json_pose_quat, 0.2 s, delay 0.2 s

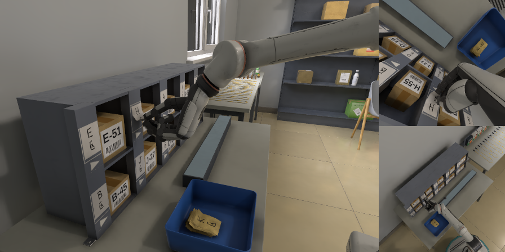R 749 101 259, 95 27 -19, -20 4 -98, 0, tips 21 55 176, 33 74 178, 9 74 177, -14 57 91, -30 55 83. Base. Camera 326 580 485, 48 -80 -36, -85 -52 1
{"arm": {"position": [0.749, 0.101, 0.259], "rotation": [0.525, -0.593, 0.492, -0.361], "gripper": 0.000, "thumb": [0.021, 0.055, 0.176], "index": [0.033, 0.074, 0.178], "middle": [0.009, 0.074, 0.177], "ring": [-0.014, 0.057, 0.091], "little": [-0.030, 0.055, 0.083]}, "base": [0.000, 0.000, 0.000]}

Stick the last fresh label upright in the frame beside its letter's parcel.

{"arm": {"position": [0.763, 0.104, 0.257], "rotation": [0.483, -0.623, 0.522, -0.326], "thumb": [0.022, 0.056, 0.176], "index": [0.033, 0.074, 0.177], "middle": [0.009, 0.073, 0.177], "ring": [-0.014, 0.057, 0.092]}}
